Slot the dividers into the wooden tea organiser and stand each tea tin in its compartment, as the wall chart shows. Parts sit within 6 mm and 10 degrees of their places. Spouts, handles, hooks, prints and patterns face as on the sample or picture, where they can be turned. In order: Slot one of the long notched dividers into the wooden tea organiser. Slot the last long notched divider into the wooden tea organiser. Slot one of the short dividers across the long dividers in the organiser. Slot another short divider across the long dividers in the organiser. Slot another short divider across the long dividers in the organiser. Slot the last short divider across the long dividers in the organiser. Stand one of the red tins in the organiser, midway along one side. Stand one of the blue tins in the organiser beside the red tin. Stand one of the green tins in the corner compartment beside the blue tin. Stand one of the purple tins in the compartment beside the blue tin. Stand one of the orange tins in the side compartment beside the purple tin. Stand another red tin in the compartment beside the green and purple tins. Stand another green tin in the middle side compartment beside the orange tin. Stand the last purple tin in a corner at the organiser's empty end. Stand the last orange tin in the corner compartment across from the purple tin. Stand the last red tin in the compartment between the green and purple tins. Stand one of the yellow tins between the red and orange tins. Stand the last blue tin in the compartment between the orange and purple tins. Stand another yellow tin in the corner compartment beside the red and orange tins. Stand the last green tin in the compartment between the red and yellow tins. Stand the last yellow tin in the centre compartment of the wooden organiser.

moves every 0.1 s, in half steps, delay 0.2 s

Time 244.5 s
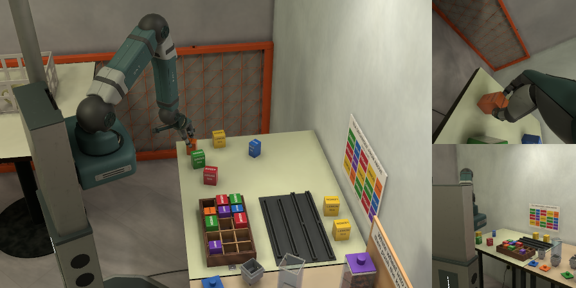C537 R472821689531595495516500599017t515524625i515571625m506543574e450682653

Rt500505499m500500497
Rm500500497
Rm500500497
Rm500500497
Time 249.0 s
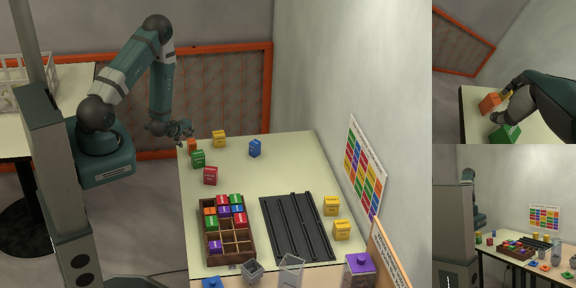C537 R468811681519596522549472582031t515515624i516579625m506543574e451681651

R505496521472452452500
R507498526472452450500
R509500527473454453500
R508506523476460458500
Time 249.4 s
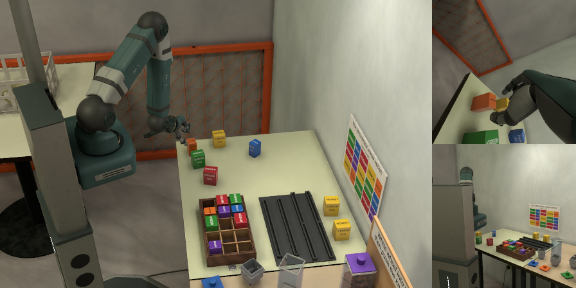C537 R470810684547587513507482598031t515515624i516579625m506543574e448680652

R506518513483474472500
R502528507493486486500
R501522503498494495500
R500512500
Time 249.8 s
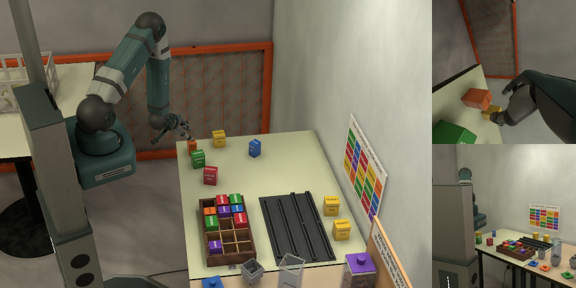C537 R472812688565574514479499598031t515515624i516579625m506543574e447683655

hold
R500502500500500500500
hold
hold
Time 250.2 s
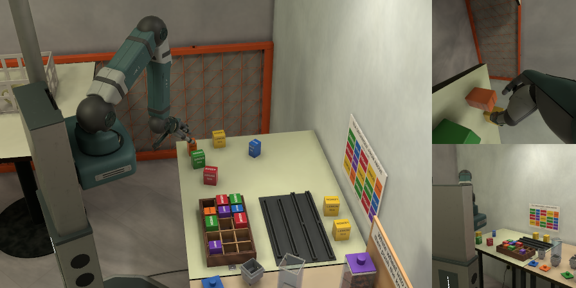C537 R472815688566573515478500598031t515515624i516579625m506543574e448685656

R499510497504494491500
R499522497506490481500
R500530500505492483500
R500528500504494491500
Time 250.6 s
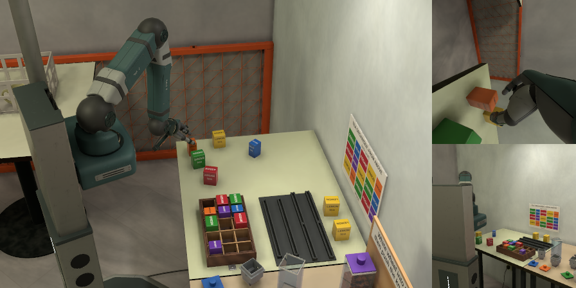C537 R472817688571568519474500597031t515515624i516579625m506543574e449690657

R499518497501498496500
hold
R500500500
Rt500506500i500495500
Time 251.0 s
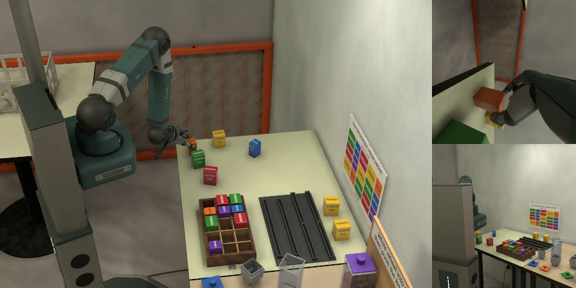C537 R472821688573565521472500596031t515515624i516579625m506543574e449696659

hold
hold
Rt500504500i500496500
Rt500504500i500496500
Rt500501500i500499500
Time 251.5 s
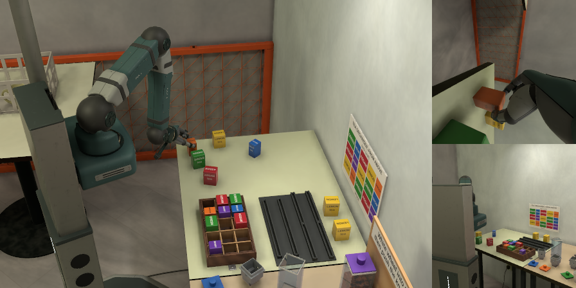C537 R472821688573565521472500596022t515521625i516573625m506543574e449696659

Rt500503499i500497499m500500499
Rt500504499i500495499m500500497
Rt500505499
Rm500500497
Rm500500497
Rm500500497
Rm500500497
hold
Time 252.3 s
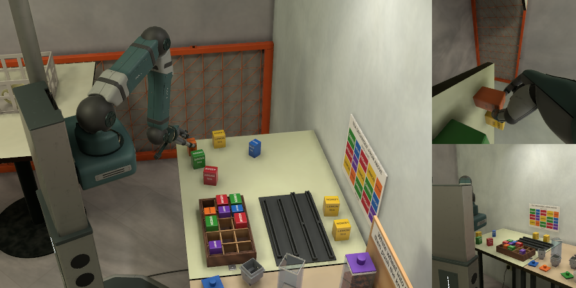C537 R472821688573565521472500596021t515522624i515573625m506543569e449696659

R502500501498504510500
R504498501496512522500
R505498504493520534500
R505498504492528542500
R507496505495534545500
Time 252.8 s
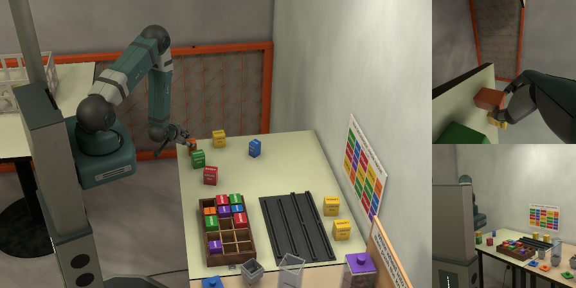C537 R472821688567573515478499598021t515522624i515573625m506543567e449691657

R507496503497540546500
R507498503500542543500
R507498503503544540500
R507500503507546537500
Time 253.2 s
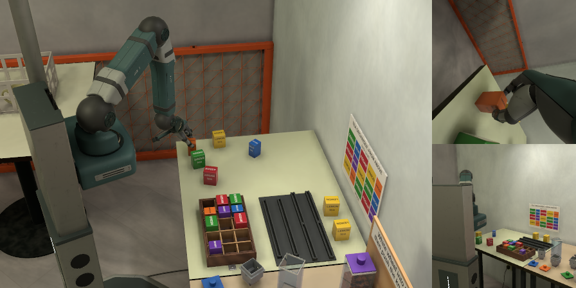C537 R473821689541591499505499600021t514522624i515573625m506543567e450683653

R506500500510546534500
R507498498513546533500
R507488498512544529500
R504454500508528518500
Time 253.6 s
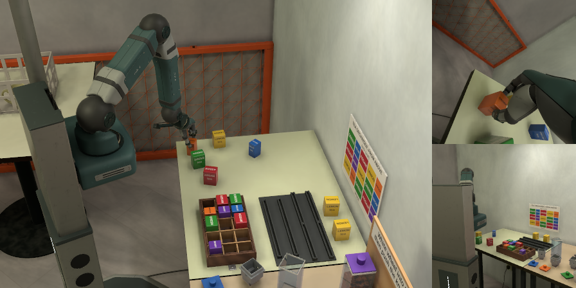C537 R473821689513599495539499592021t514522624i515573625m506543567e451681651

R503420497
R510406487500504500500
R522412472499506497500
R544440444500510496500
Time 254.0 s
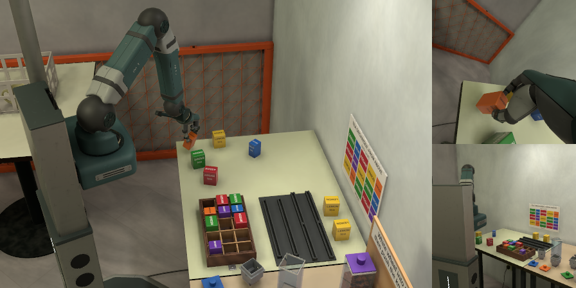C537 R473809688501600499554500584021t515522624i515573625m506543567e448668644

R562468419498516495500
R574486405496520494500
R580496401494520493500
R581500399494520493500
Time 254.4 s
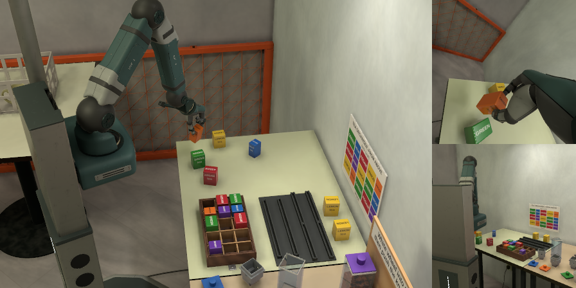C537 R484798675504600498562499578021t515522624i515573625m506543567e452660632

R580500396494522493500
R577500393494522493500
R572500389494522493500
R565502384494522493500
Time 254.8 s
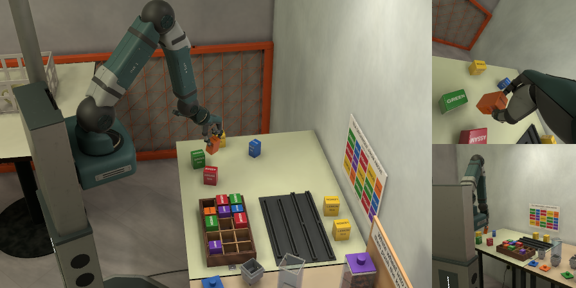C537 R500797654508599493574499568021t515522624i515573625m506543567e460659621

R560502382492522493500
R551500378491520494500
R543500375491522494500
R536500372491522494500
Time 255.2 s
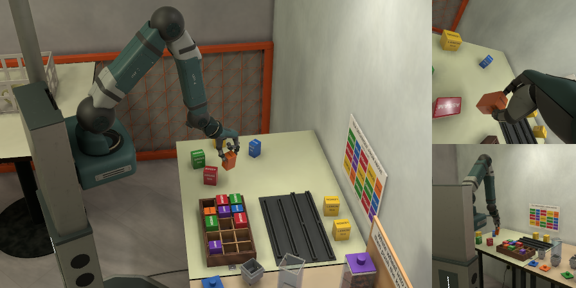C537 R513797629510599488584498555021t515522624i515573625m506543567e467660608

R527502371491522496500
R519502370491522496500
R512500367491522496500
R507500367490522498500
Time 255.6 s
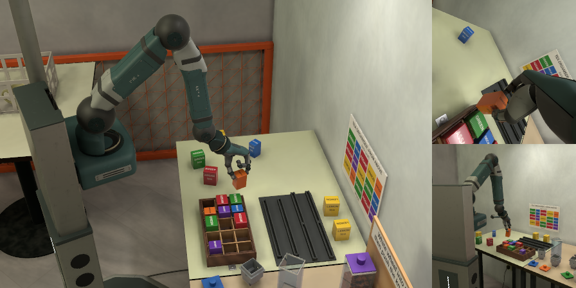C537 R519797603510597480591498540021t515522624i515573625m506543567e470660594

R503500368490522498500
R501502367490522498500
R502502370490522498500
R502508380492520499500
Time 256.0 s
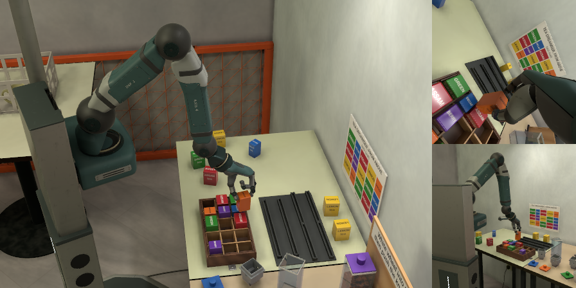C537 R520797576508596473597499525021t515522624i515573625m506543567e471660579

R499514399493516502500
R499524437496510500500
R498530471
R499526491498500499500
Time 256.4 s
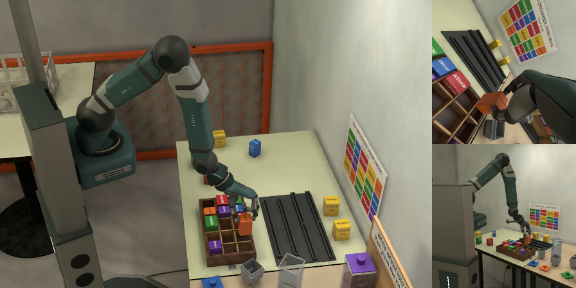C537 R520800553504594467599500512021t515522624i515573625m506543567e471664568

R500514496
R501504498
hold
hold
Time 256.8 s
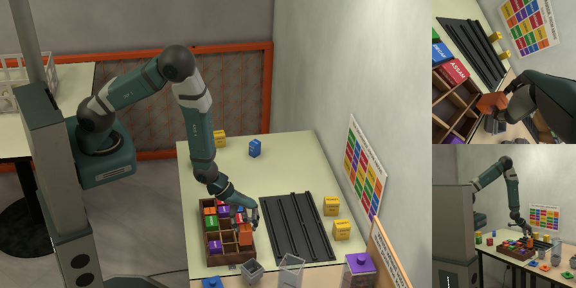C537 R520804551504594466599500511021t515522624i515573625m506543567e474667567

R497514497499502497500
R497526492500502496500
R500528496
R500528500
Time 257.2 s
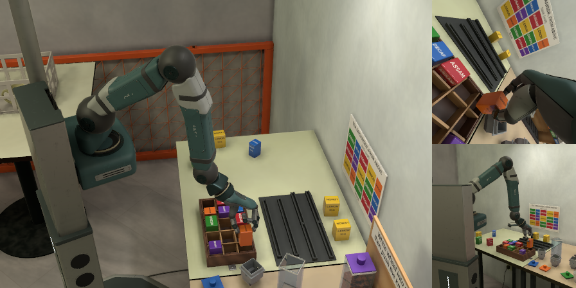C537 R520806550505594466599499510021t515522624i515573625m506543567e476670566

R499528502
R501528503
R504530501
R502530501
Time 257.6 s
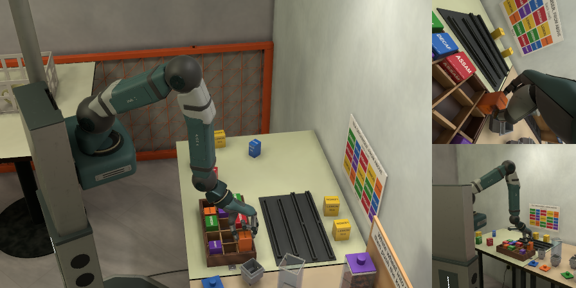C537 R520812550505594466599498510021t515522624i515573625m506543567e479675565

R502528501
R502522501
R500512500
hold
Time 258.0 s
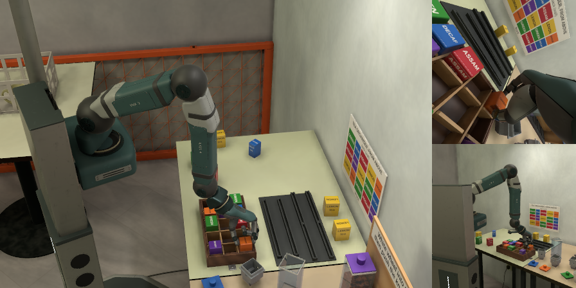C537 R521819550506594466599498510021t515522624i515573625m506543567e482681564

R499504502
hold
R500504500t501503500m500501499
Rt501501500i500499500m500500499
Rt500499500i500501500m500499500
Rt500497500i500504500m500499501
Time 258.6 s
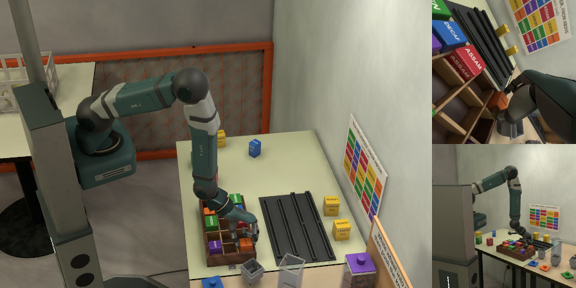C537 R521819550506594466599498510022t514522624i515573625m506544567e482681564

hold
hold
R500496500t501498500m500500503
R499480502t501498500m500500505
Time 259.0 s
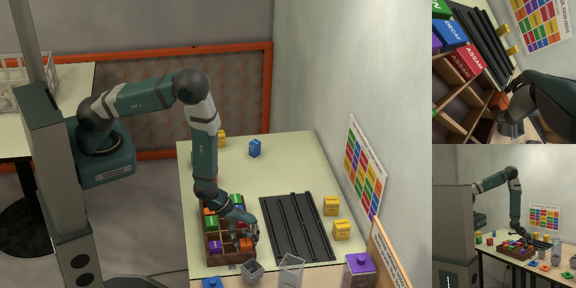C537 R521820550506594466599498510025t514519624i515576625m506543567e483682564

R498464510498496499500t501496500i500502500m500500505
R496464543496486499500m500501504
R494472581493474497500
R490484608491464496500
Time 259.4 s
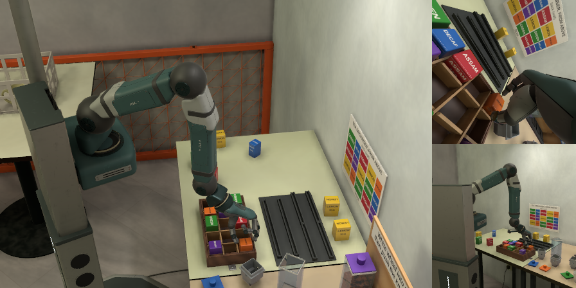C537 R520814554508593465599497515029t515516624i515578625m506543573e480676567

R488494618489460496500
R486496621489458496500
R482498622489456496500
R477498624490456494500
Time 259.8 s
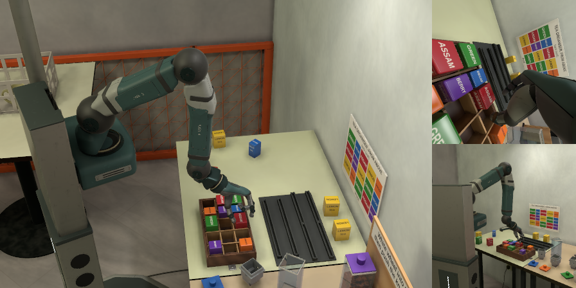C537 R518811578521590462590497543031t515515624i515578625m506544574e482675582

R468498623490456492500
R461500620490456492500
R455500618490456492500
R446498614491454490500
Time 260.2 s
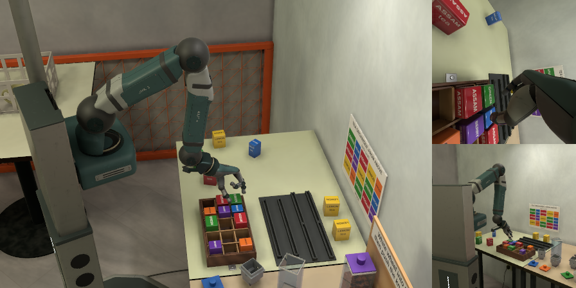C537 R513811603538585464571497570031t515515624i515578625m506544574e482677601

R441498610491454490500
R436500608493454491500
R433500605494454489500
R439504590496460490500
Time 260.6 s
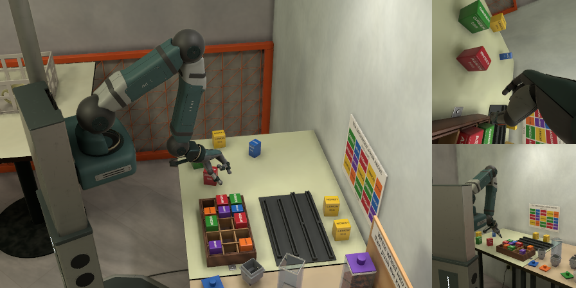C537 R501810627555579474543499590031t515515624i515578625m506544574e477679620

R451510575497468492500
R471520547498480495500
R487526521
R496522505500498500500
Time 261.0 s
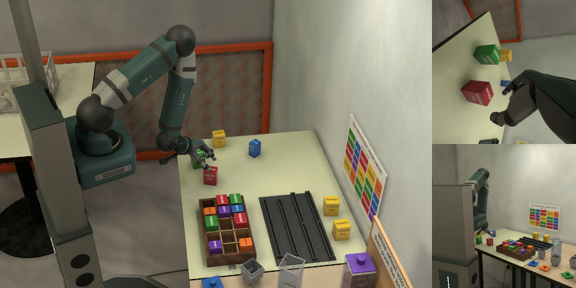C537 R492812643565575486521500598031t515515624i515578625m506544574e472684634

R499512502
hold
hold
hold
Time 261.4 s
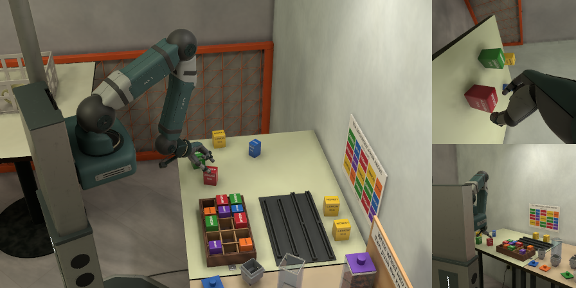C537 R492815643565575487520500598031t515515624i515578625m506544574e473687635

R497512501
R497526503
R499528502
R499524502500500500500
R500514500
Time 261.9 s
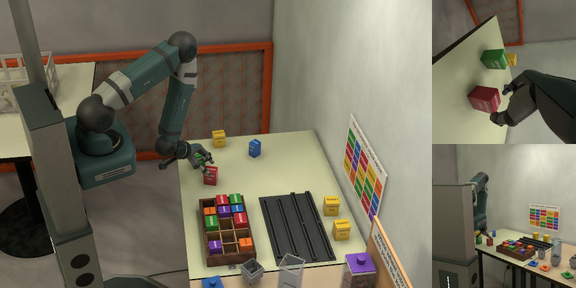C537 R491818644565575487520500598031t515515624i515578625m506544574e474692636

R500504500
hold
Rt500505500i500495500
hold
Rt500505500
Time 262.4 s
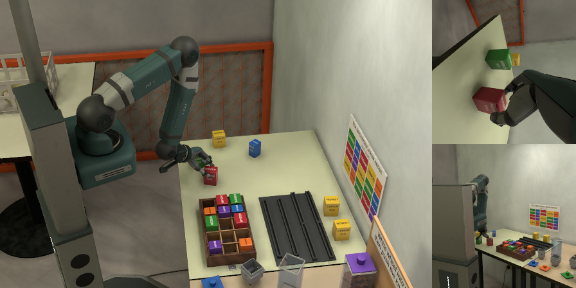C537 R491821644565575487520500598031t515515624i515578625m506544574e474694637

Rt500504500i500496500
Rt500504500i500496500
Ri500496500
Rt500502500i500498500
Rt500504499i501496499m500500497
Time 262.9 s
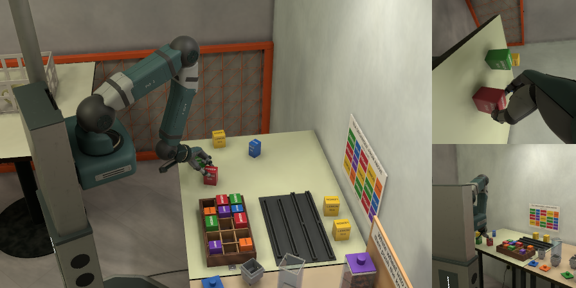C537 R491821644565575487520500598022t515521624i515573625m506544574e474694637

hold
Rt501506499i501494499m500500497
Rm500500497
Rm500500497
Rm500500497
R500500500501502503500m500500497
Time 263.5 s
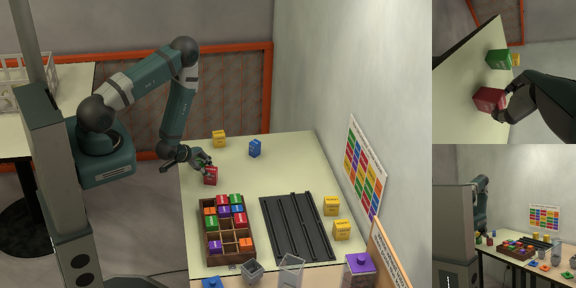C537 R491821644565575487520500598021t515521624i515572625m506544570e474694637

R502500501503508510500
R504498501505514519500
R506498500510526530500
R508498501513534537500
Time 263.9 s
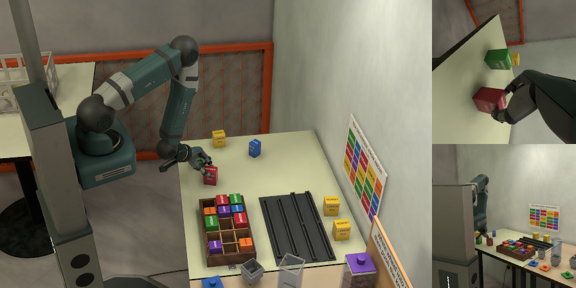C537 R491821644560578486523499597021t515521624i515572625m506544566e474691636

R508496501516540541500
R506496500519544538500
R507498498522546532500
R508498497521546530500
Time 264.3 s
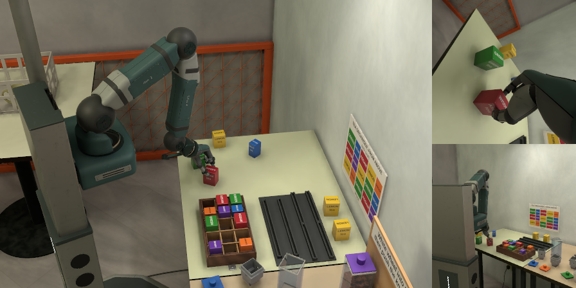C537 R492821644533593483549499587021t515521624i515572625m506544566e473682631

R506498496522546526500
R503490497523546522500
R503456497516530515500
R503422497508516507500
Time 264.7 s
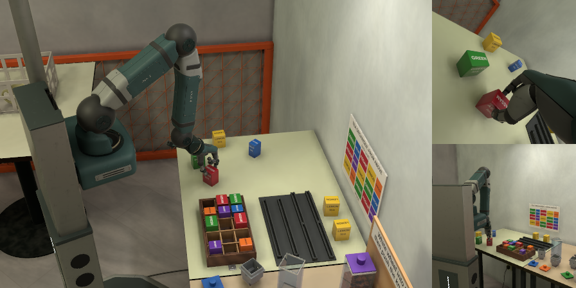C537 R492820644507599493576499565021t515521624i515572625m506544566e473679628

R501408486504518510500
R505416472504528517500
R509440456507542526500
R509466445508556533500
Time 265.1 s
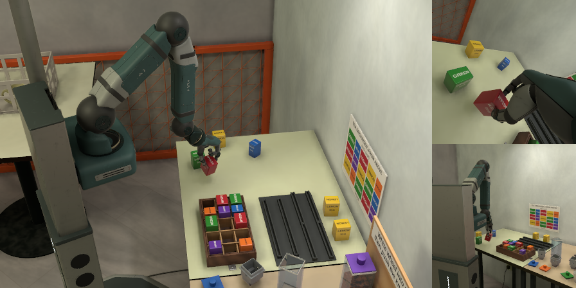C537 R492804642497600499586503551021t516521624i515572625m506544566e463661619

R508486441510562534500
R509496439509564532500
R510500437507566531500
R508500436507566531500
